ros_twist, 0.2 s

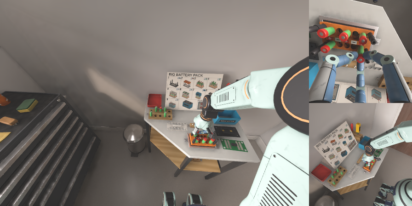R 388 -28 97, 0 -2 -100, 34 94 -2, 13, tips 0 -15 146, 13 7 146, -13 7 146. Base. Camera 54 215 682, 69 5 -72, 7 -100 0

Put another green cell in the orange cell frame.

twist: {linear: {x: 0.000, y: 0.001, z: -0.023}, angular: {x: 0.00, y: 0.00, z: 0.00}}
gripper: {position: 0.000}
thumb: {thumb_x: 0.000, thumb_y: 0.000, thumb_z: 0.000}
index: {index_x: 0.000, index_y: 0.000, index_z: 0.000}
middle: {middle_x: 0.000, middle_y: 0.000, middle_z: 0.000}
cmd_vel: {linear: {x: 0.000, y: 0.000}, angular: {z: 0.00}}
